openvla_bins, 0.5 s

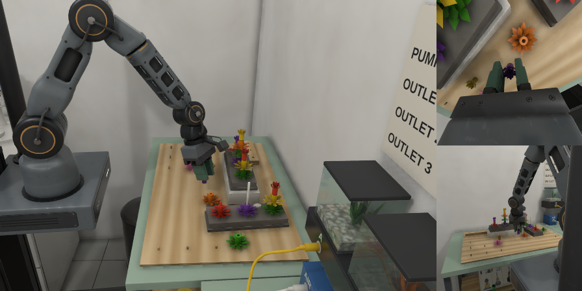R -40 84 1021, 23 92 31, -49 38 -79, 23. Base. Camera 613, 3 -89 -45

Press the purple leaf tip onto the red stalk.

149 133 50 129 107 118 0 128 128 128
